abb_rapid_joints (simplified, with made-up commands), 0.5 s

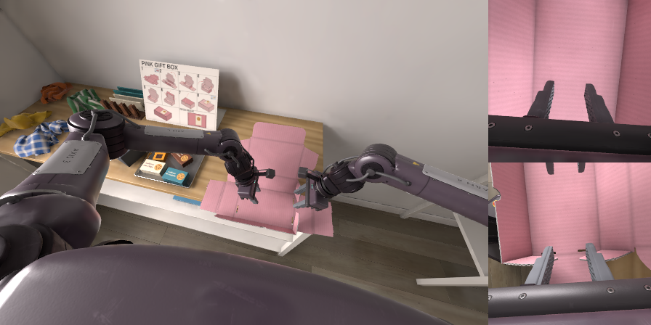R joints 72 55 -93 113 -58 -6 53, 412 -119 966, 4 37 -93, 100 0 4, 43. L joints 73 33 -102 100 -55 -9 61, 419 28 914, -1 -32 -95, -100 2 0, 41. Torso joints 852. Base. Head 12 55. Camera 128 12 1552, 56 12 -82, 21 -98 0
T_ROB_R: MoveAbsJ [71.9,54.8,-92.5,113.5,-58.4,-5.9,53.1], v10, fine, tool0;
T_ROB_R: g_MoveTo 42.7;
T_ROB_L: MoveAbsJ [73.3,33.4,-101.6,100.1,-54.5,-8.8,60.5], v10, fine, tool0;
T_ROB_L: g_MoveTo 40.7;
Set_torso [852.0];
Set_base [0.0,0.0,0.0];
Set_head [12.0,54.9];

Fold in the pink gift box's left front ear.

T_ROB_R: MoveAbsJ [67.8,39.3,-94.9,103.2,-58.8,-12.0,57.1], v200, fine, tool0;
T_ROB_L: MoveAbsJ [72.1,55.2,-99.4,124.9,-48.4,-16.7,58.4], v200, fine, tool0;
T_ROB_L: g_MoveTo 22.3;
Set_base [-0.1,0.2,0.0];
